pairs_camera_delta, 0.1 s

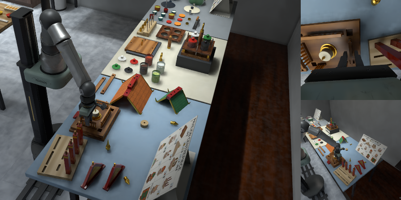R -322 112 1644, -10 74 67, -28 62 -73, 22. Base. Camera 2149, 10 -74 -66

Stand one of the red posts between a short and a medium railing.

position x=+2 y=-18 z=-21 rotation rx=+0.0 ry=-0.2 rz=-0.2
